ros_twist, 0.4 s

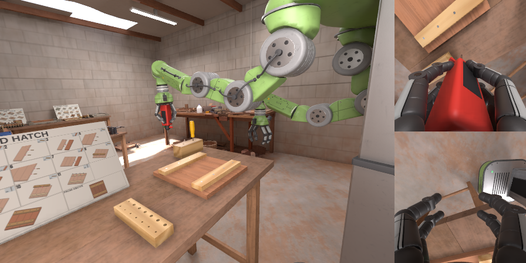R 462 -130 73, 0 0 -100, -100 2 0, 63, tips 19 -39 146, 18 40 146, -18 39 146, -18 -39 146. L 656 351 228, 1 -5 -100, 28 96 -5, 17, tips 22 15 144, 18 -18 145, -18 -16 145, -18 18 145. Base. Camera -238 667 364, 85 -47 -21, -49 -87 -6

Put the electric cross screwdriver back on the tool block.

right_twist: {linear: {x: -0.001, y: -0.001, z: 0.000}, angular: {x: 0.00, y: 0.00, z: 0.00}}
right_gripper: {position: 0.064}
right_thumb: {thumb_x: 0.000, thumb_y: 0.000, thumb_z: 0.000}
right_index: {index_x: 0.000, index_y: 0.000, index_z: 0.000}
right_middle: {middle_x: 0.000, middle_y: 0.000, middle_z: 0.000}
right_ring: {ring_x: 0.000, ring_y: 0.000, ring_z: 0.000}
left_twist: {linear: {x: -0.001, y: -0.001, z: 0.001}, angular: {x: 0.00, y: 0.00, z: 0.00}}
left_gripper: {position: 0.002}
left_thumb: {thumb_x: 0.000, thumb_y: 0.000, thumb_z: 0.000}
left_index: {index_x: 0.000, index_y: 0.000, index_z: 0.000}
left_middle: {middle_x: 0.000, middle_y: 0.000, middle_z: 0.000}
left_ring: {ring_x: 0.000, ring_y: 0.000, ring_z: 0.000}
cmd_vel: {linear: {x: 0.000, y: 0.000}, angular: {z: -0.371}}
